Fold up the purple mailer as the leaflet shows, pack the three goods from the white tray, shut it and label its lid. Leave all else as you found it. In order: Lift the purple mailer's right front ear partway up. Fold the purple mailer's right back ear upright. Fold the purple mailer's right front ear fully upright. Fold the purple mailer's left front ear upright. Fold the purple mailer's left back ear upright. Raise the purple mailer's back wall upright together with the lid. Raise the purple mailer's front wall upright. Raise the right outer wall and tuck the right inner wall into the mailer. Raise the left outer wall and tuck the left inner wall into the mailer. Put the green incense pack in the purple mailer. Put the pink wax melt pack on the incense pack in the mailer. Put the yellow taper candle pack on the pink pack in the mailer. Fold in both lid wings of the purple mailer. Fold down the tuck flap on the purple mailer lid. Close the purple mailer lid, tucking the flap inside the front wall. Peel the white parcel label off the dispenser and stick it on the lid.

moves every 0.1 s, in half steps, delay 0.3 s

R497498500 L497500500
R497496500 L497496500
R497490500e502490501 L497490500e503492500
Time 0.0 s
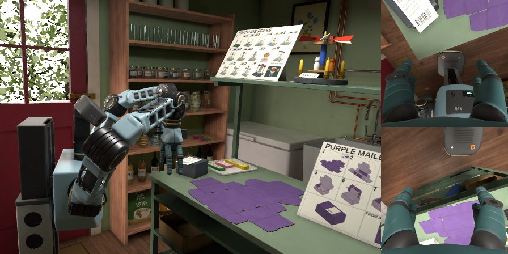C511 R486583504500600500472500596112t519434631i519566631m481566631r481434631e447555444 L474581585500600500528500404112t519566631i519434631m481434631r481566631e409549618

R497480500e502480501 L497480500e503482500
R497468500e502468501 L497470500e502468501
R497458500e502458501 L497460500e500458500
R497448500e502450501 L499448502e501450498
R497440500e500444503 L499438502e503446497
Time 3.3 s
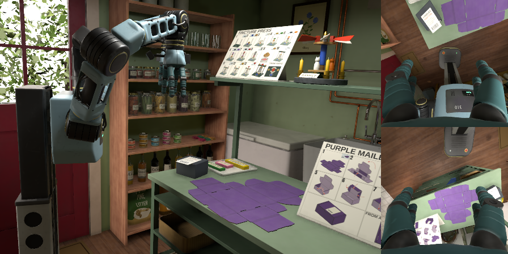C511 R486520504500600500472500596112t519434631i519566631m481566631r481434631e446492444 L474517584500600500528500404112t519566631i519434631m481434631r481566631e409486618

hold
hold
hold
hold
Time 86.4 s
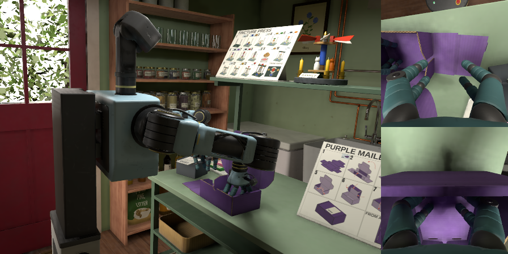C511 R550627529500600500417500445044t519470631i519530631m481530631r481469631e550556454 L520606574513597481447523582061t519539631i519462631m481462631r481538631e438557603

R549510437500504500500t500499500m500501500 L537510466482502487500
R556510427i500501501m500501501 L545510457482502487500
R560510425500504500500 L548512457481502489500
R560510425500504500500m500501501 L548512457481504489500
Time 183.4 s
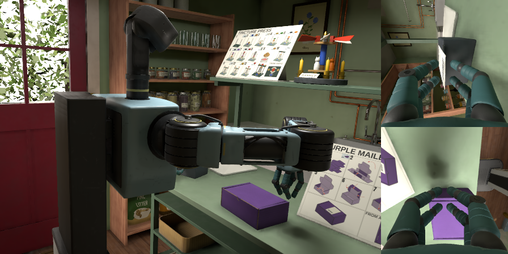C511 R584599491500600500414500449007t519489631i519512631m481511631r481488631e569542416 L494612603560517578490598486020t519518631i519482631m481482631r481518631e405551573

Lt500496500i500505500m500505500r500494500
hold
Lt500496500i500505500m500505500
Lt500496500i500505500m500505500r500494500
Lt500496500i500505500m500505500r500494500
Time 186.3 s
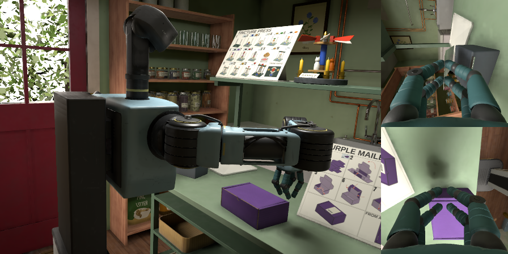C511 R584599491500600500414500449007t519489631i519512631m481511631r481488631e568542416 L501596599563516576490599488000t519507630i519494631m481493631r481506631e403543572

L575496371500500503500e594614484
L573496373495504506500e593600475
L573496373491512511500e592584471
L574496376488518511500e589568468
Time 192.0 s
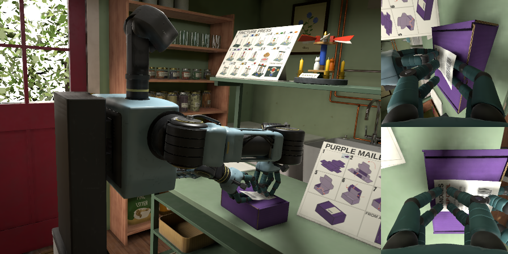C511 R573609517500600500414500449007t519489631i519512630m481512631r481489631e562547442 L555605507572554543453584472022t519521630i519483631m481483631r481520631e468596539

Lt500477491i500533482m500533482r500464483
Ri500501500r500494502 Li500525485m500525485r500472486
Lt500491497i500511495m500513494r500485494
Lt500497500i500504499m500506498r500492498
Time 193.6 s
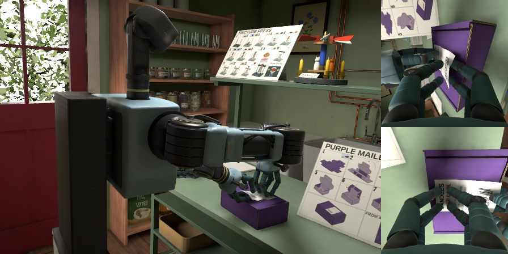C511 R573609517500600500414500449008t519489631i519513631m481512631r481488631e562547442 L554605506572554544453584472011t519518631i519490629m481490630r481515631e468596539

Rt500495502 L473494482
Rt500495501
Lr500501500
L498500499
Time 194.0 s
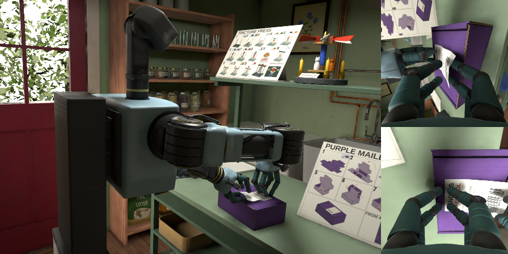C511 R573609517500600500414500449007t519489631i519512631m481512631r481487631e562547442 L549604503572554543453584472014t519518630i519488630m481488630r481515631e467597538

Rr500496502
hold
hold
L502500501
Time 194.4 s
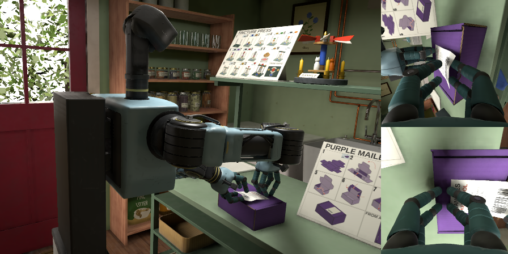C511 R573609517500600500414500449008t519488631i519512631m481512631r481487631e562547442 L547604502572554543453584472014t519519630i519488630m481487630r481515631e467598538

L503500503
L505500504i500499500
L505502504
L505502504
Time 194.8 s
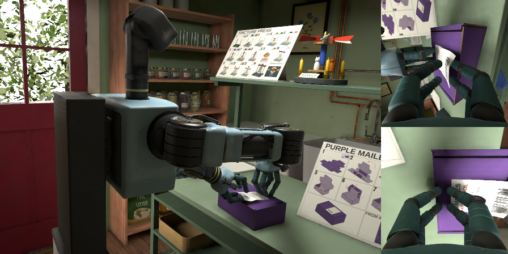C511 R573609517500600500414500449008t519488631i519512631m481512631r481488631e562547442 L547604502572554543453584472014t519519630i519488630m481487630r481516631e467598538

hold
hold
hold
Lt500499500i500502500m500502500r500498500
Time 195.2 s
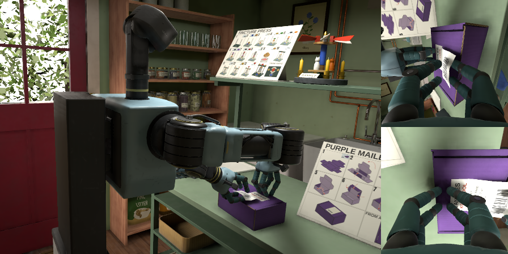C511 R573609517500600500414500449008t519488631i519512631m481512631r481488631e562547442 L548604502572554543453584472015t519519630i519488630m481487630r481516631e467597538

Lt500498500i500504499m500504499r500496499
hold
Lt500498499i500504499m500503499
Lt500498499m500503499r500498499
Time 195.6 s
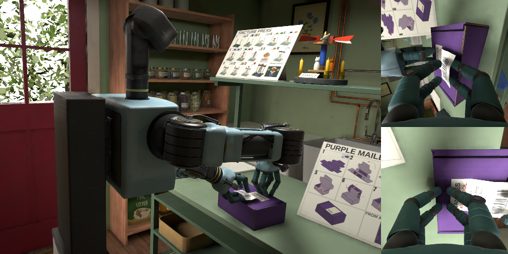C511 R573609517500600500414500449008t519488631i519512631m481511631r481488631e562547442 L548604503572554543453584472015t519518630i519487630m481487630r481516631e467597538

Lm500502500
Lt500499500r500499500
Li500501500
hold
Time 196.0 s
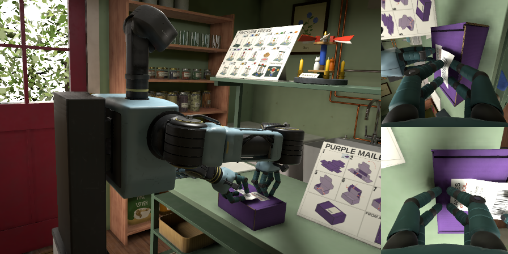C511 R573609517500600500414500449008t519488631i519512631m481511631r481488631e562547442 L548604503572554543453584472008t519516630i519492630m481491629r481512630e467597538

R500502497t499497501 Lt500499500i500501500m500501500r500499500
R500496497
R501484496 Li500501500r500499500
R502472494t500499501 Lr500499500
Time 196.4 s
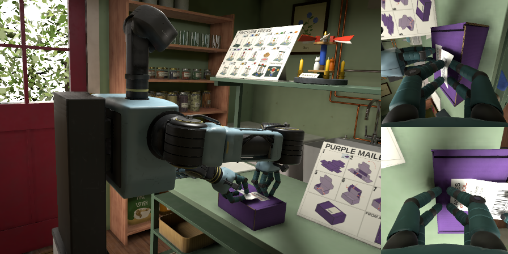C511 R573609517500600500414500449008t519488631i519512631m481511631r481488631e562547442 L548604503572554543453584472006t519515630i519493629m481492629r481512630e467597538

R502464491t501502500r500500499e504478493 Lt500499500m500501500
R502462489t501503499r500503498 L497498497i500501500
R502470489 Lr500499500
Rr500503499 Lm500501500
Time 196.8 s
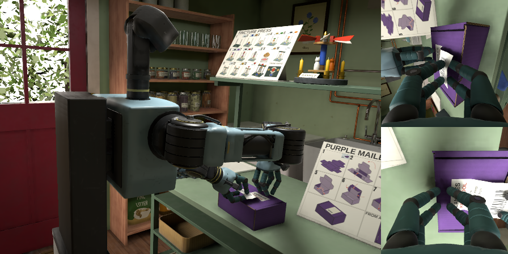C511 R573607517500600500414500449010t518485632i519512631m481511631r481484633e562546441 L549604503572554543453584472004t519514630i519494629m481493629r481511630e467598538

Li500501500
Lr500499500
Lt500499500
hold
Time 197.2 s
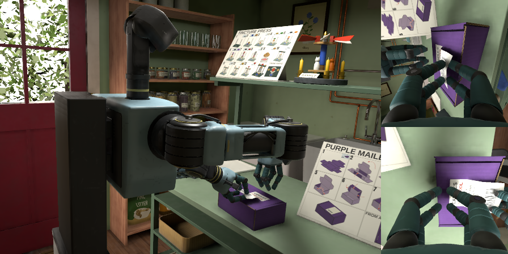C511 R574602515500600500414500449008t519488631i519512631m481511631r481487631e563543439 L548604503572554543453584472002t519513630i519494629m481494629r481510630e467597538

Lm500501500
Li500501500m500502500r500498500
Lm500502499
R497500500
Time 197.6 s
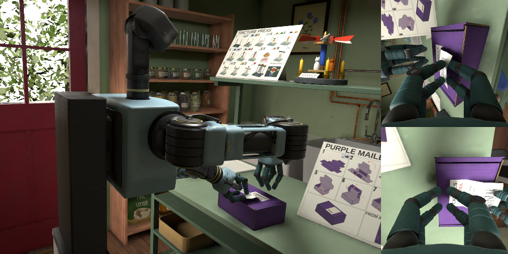C511 R574602515500600500414500449008t519488631i519512631m481511631r481488631e563543439 L549604503572554543453584472002t519513630i519495629m481494630r481510630e467597538

Li500502499m500502499
hold
hold
R501500472 Lt500499500m500503499
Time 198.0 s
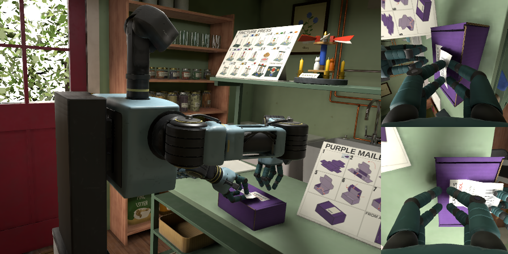C511 R574602515500600500414500449008t519488631i519512631m481511631r481488631e563543440 L548604503572554543453584472001t519513630i519495630m481494630r481510631e467597538

R505500446 Lt500498500i500503499m500504499r500497499
R508502424
R506506417 L498498499i500504498m500505498r500496498
R495518424 L502488501501500498500t500498499r500495498
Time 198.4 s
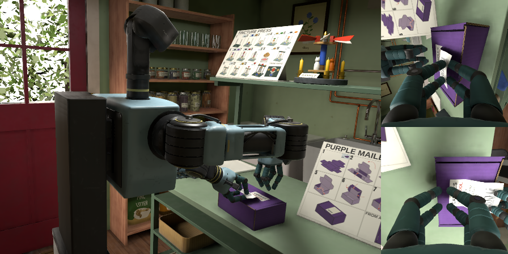C511 R574602515500600500414500449008t519488631i519512631m481511631r481488631e563543439 L549604503572554543453584472001t519513630i519495629m481494630r481510631e467597538

R483530437 L505478504503500497500
R480532459 L512468508
R487528478e502508483 L516464512502500494500i500504499m500505498
R494520492e500502500 L521464513502500494500m500505497
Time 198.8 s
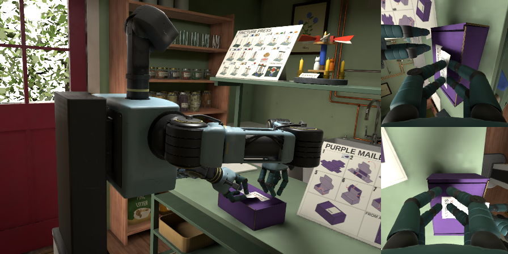C511 R575603502501600500414501449008t519488631i519512631m481511631r481488631e567544425 L549604503572554543453584472000t519512630i519496629m481495630r481510630e467597538

R496512499 L522466514502500494500
R496506502 L522470514504500495500i500504498
L519474514504500495500
L515480510504500493500
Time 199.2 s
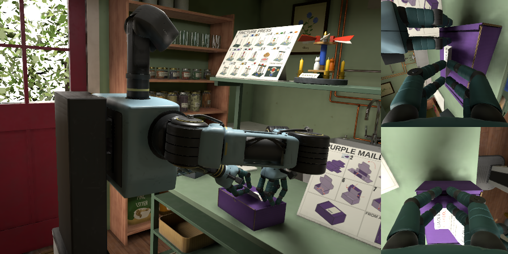C511 R573608496500600500414500449008t519488631i519512631m481511631r481488631e568545420 L551599504573552544455585473000t519511629i519496629m481495629r481509630e469595538

L512484508i500502499
R498500499 L509488505
Rr500499500 L505490504501500498500
hold
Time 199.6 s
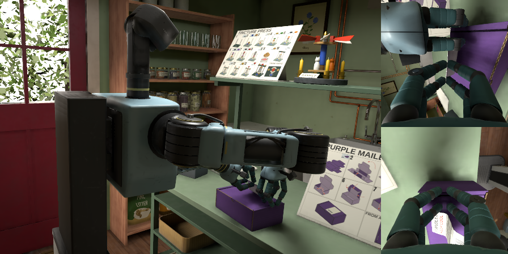C511 R573609497500600500414500449008t519488631i519512631m481511631r481488631e568545421 L555594507575549545458587475000t519511629i519498629m481496629r481509630e471594539

hold
Rr500499501
hold
hold
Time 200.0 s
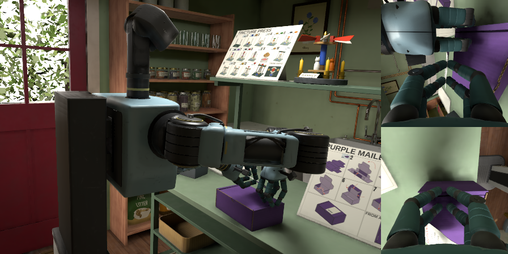C511 R573609497500600500414500449008t519488631i519512631m481511631r481488631e568545421 L557592507575547545459588476000t519511629i519497629m481496629r481509630e472593539

hold
R498492499 L485506495506500490500e495504509
R500484497500498500500 L475514489513498479500e485508514
R503474497 L466522484516498472500
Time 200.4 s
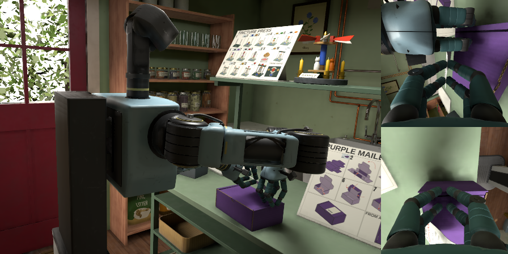C511 R573609496500600500414500449008t519488631i519512631m481511631r481488631e568545421 L557592507575547545459588476000t519511629i519497629m481496629r481509630e472593539

R505472497 L468528482518500470500
R505478497 L473532485514500478500
L481532489
L488530495500500500500
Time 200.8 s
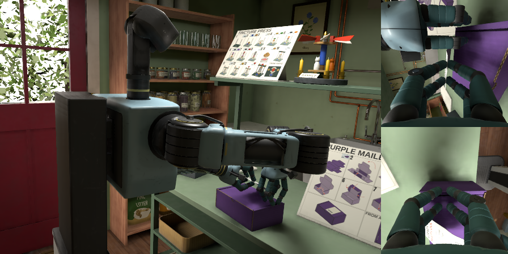C511 R573607496500600500414500448008t519488631i519512631m481511631r481488632e568545420 L554594506579538548468593481000t519511629i519497629m481496629r481509630e470594541

L493526496492500512500
L494524498486500522500
L493520496482500530500
L493516496481500531500
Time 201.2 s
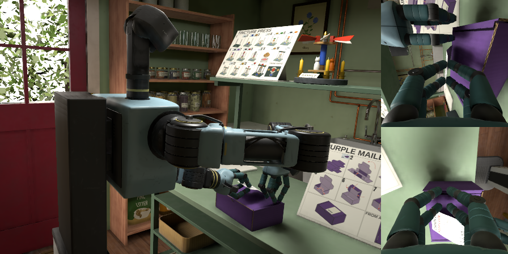C511 R574604496500600500415500448008t519488631i519512631m481511631r481488632e568544420 L551599504582527550477596486000t519511629i519497629m481496629r481509630e467596541

L494514498481500531500e507500492
L496508499
L496504499492500512500
hold
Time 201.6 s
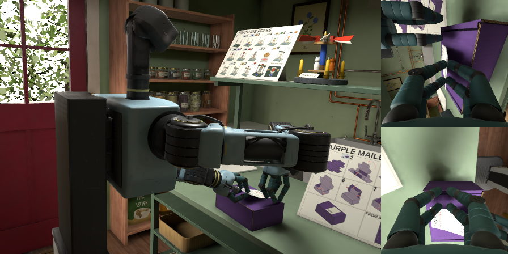C511 R574604496500600500415500448008t519488631i519512631m481511631r481488632e568544420 L550603504578541548465591479000t519511629i519497629m481496629r481509630e466597539

hold
hold
hold
R484498537
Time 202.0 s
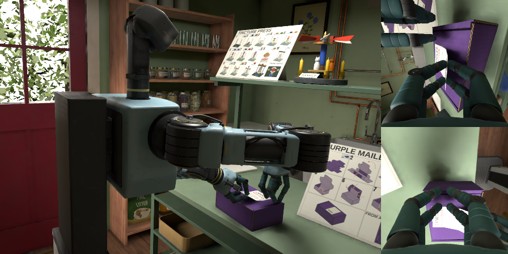C511 R574604496500600500415500448008t519488631i519512631m481511631r481488632e568544420 L549605503572553544454585473000t519511629i519497629m481496629r481509630e467597538

R471500573
R460510601 L499498502
R459520599e472508603
R468524570
R481522534 Lt500499500i500503498m500505498
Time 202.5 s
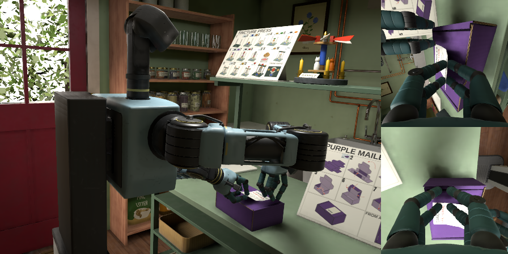C511 R573604500500600500415500448008t519488631i519512631m481511631r481488632e567544425 L549605503572553544454585473000t519511629i519497629m481496629r481509630e467597538

R492516509
R498512499501500498500
hold
hold
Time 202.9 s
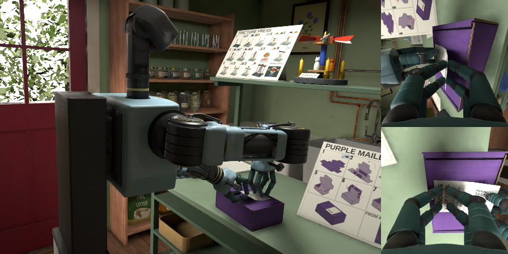C511 R568607514500600499415499448008t519488631i519512631m481511631r481488632e564545438 L549605504572553544454584472000t519511629i519497629m481496629r481509630e467597538

Rr500499500
hold
hold
Rm500501500 Li500502499m500502499r500498499
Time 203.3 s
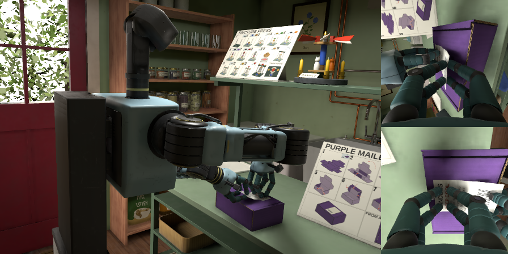C511 R567609514500600500415500448007t519488631i519512631m481512631r481489631e564546438 L549605503572553544454585473000t519511630i519497628m481496629r481509630e467597538

Rt500499501i500501500 Lt500499500i500500501m500501500r500501500
Lt500502500i500498500m500498500r500502500
Rr500498501 Lt500505500i500496500m500495500r500504500
Lt500512501i500484501m500484501r500512500
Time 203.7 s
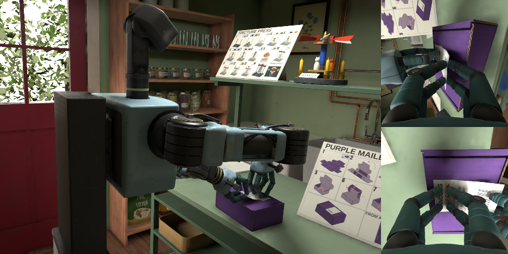C511 R567609514501600500415500448007t519489631i519512631m481511631r481489630e564546438 L549605503572553544454585473000t519511630i519497628m481496629r481509630e467597538

Rt500498501 Lt500517501i500481502m500482502r500517500
Lt500517501i500483502m500484502r500517500
Lt500514500r500513499
Rr500497502 Li500495501
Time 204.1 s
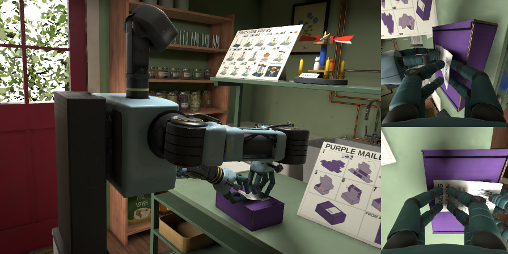C511 R567609514501600500415501448007t519489631i519512631m481512631r481489631e563546438 L549605503572553544454585473013t519519630i519490629m481489629r481516631e467597538

Rt500497501 L494502498500500500500t500508500i500497500m500497500r500505499
Lt500501500i500504499m500504499r500498499
Lt500495500i500510498m500510498r500491499
Rr500496502 L494502498t500495500r500490499
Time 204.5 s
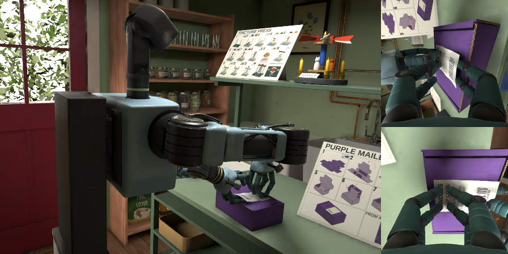C511 R567609514501600500415500448007t519489631i519512631m481512631r481489631e564546438 L550604504572553544455585473036t519529630i519477631m481477631r481529630e467596539

Rt499497501 Lt500496500
L498496499t500496500i500504499m500504499
L500494500t500498500i500501500m500501500r500500501
Rt500497501 L502494501m500500501
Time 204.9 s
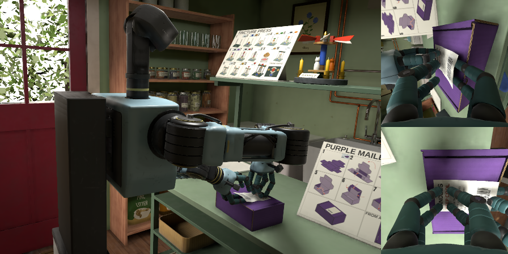C511 R567609514501600500415501448008t519488631i519512631m481512631r481489631e564546438 L549605504572553544455585473026t519525630i519483630m481483630r481523630e467597539

L502494501i500499501m500499501
Rr500496501 L502496501
L502496501i500499501m500499501
Lt500500501i500499501m500499501r500501501
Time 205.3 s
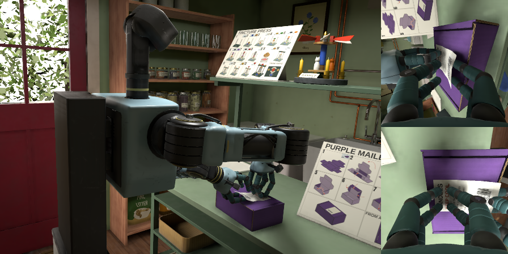C511 R567609514501600500415501448009t518488631i519512631m481512631r481488631e564546438 L550604504572553544454585473020t519522630i519486629m481486629r481521630e467597538

hold
Rr500496502 Lm500499500
Lt500501500i500499500
Rt501498501 Lm500499500
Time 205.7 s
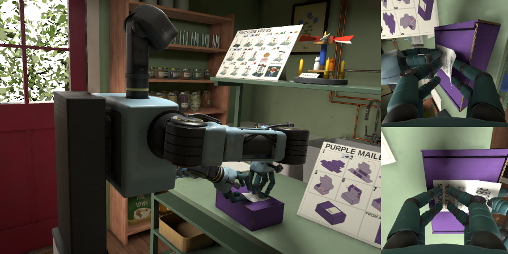C511 R567609514501600500415500448009t518487631i519512631m481512631r481488631e563546438 L550603504572553544454585473021t519522631i519485630m481484630r481521631e467596538

hold
hold
Rt500499501 L498498499r500501500
hold
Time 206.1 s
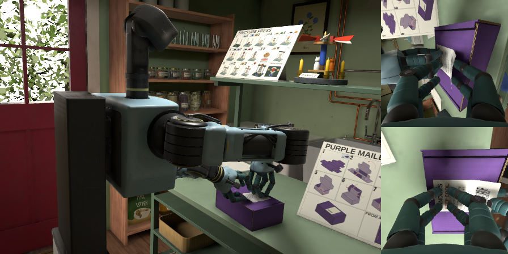C511 R567609514501600500415501448009t518487631i519512631m481512631r481488631e564546438 L550603504572553544454585473023t519523631i519484631m481484630r481522631e467596538

L496496499
Rr500495501 L494496498
L493496496
hold
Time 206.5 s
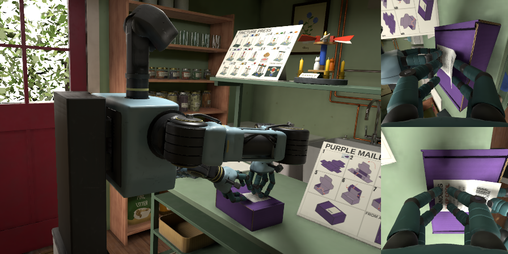C511 R567609514501600500415501448008t519488631i519512631m481512631r481489631e564546438 L550603504572553544454585473023t519523631i519483631m481484631r481522631e467596538

Lr500499499
Rr500495502
hold
hold
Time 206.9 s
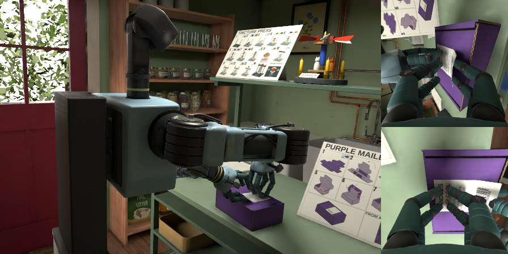C511 R567609514501600500415500448008t519488631i519512631m481512631r481488631e564546438 L550603504572553544455585473024t519524631i519483631m481484631r481523632e467596538

Lt500501500i500491500m500491500r500503500
hold
Rr500497501 L500500500
L498500499t500501500
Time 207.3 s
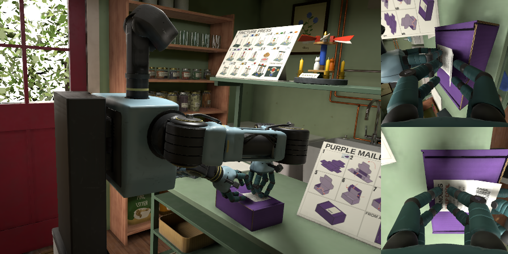C511 R567608514501600500415501448008t519488632i519512631m481512631r481487631e564546438 L549603503572553544455585473024t519523631i519483631m481483631r481522631e467596538

Rt500498500 L494500498
Rr500497501 L493500496
L491500495
L490498494
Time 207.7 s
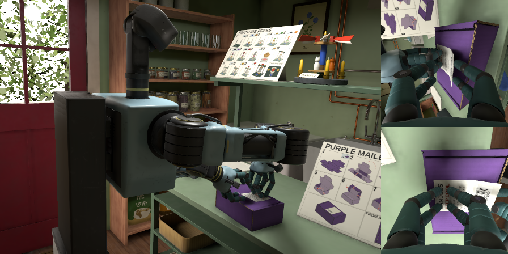C511 R567608514501600500415501448008t519488631i519512631m481512631r481487631e564546438 L549603503572553544454585473033t519525631i519475631m481475631r481525631e467596538

Rr500498502 L488498492
hold
L494500498
hold
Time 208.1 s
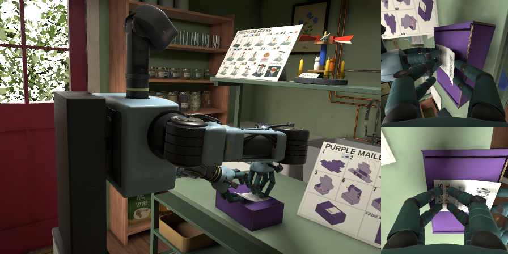C511 R567609514501600500415501448009t519488631i519512631m481512631r481487631e564546438 L548603502572553544454585473034t519525631i519475631m481475631r481525631e467597538

hold
Rt500500501
hold
R498506499 L496498499
R498496499r500498501 L487496497500498500500
R494486498 L477492496501494498500
R478482489t500501499 L464488505503484497500
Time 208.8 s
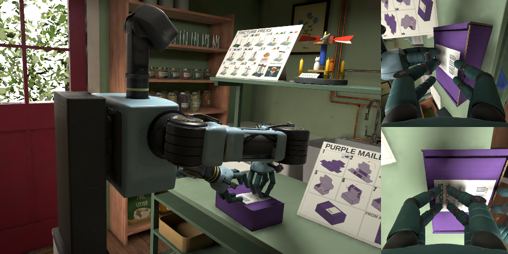C511 R567608514501600500415501448009t519487632i519512631m481512631r481488632e564546438 L547603502572553544454585473034t519525631i519475631m481475631r481525631e467597538

R462484477r500500499 L455482519505474494500e491514486
R447492467r500501499 L446480538507462492500e478524473
R445504466 L443478551508454491500e461536456
R461516474 L440478559509448489500e443546432
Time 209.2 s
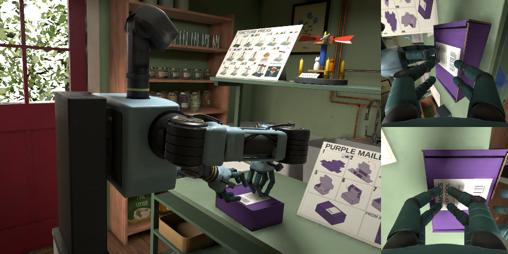C511 R567607514500600500415500448009t519487632i519512631m481512631r481486632e564545438 L544602502571553547456585472034t519525631i519475631m481475631r481525631e466598537

R478524486 L439478561511446491500e435544419
R491520495 L440480554511450494500e439536421
R496508499 L443482544511456494500e450524430
R497494500r500501500 L451486535510464495500e461516445
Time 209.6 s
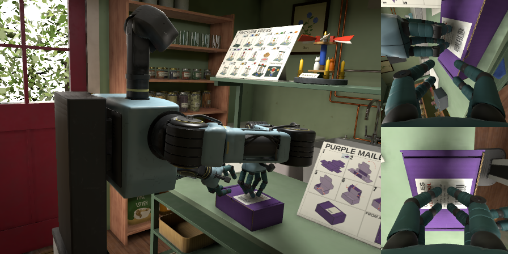C511 R558607509501600500415501448008t519488631i519512631m481512631r481487631e565545433 L535598510561547564468588465034t519525631i519475631m481475631r481525631e460603531

R493484496r500501500 L459490526508472497500e470510455
R476484487 L473494516507482498500e482506471
R462492477
R463508478 L493498502503496500500
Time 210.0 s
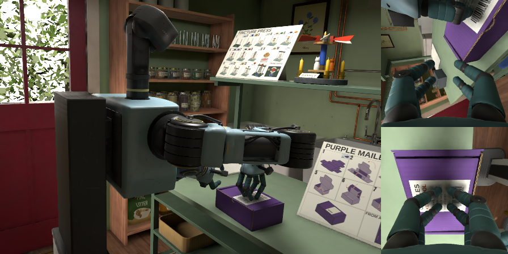C511 R558609508500600500415500448008t519488631i519512631m481512631r481487631e565546432 L525595518543542580480591463034t519525631i519475631m481475631r481525631e451608519

R478518486
R490518494
R497508497
R497488500e500488503
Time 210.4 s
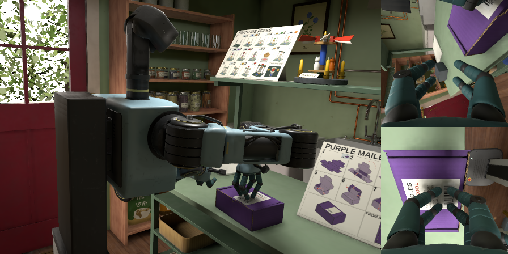C511 R553607505501600500415500448008t519488631i519512631m481512631r481488631e566546431 L522594521537539584484592464034t519525631i519475631m481475631r481525631e448609515

R497476500
R497474500
L498498499
hold
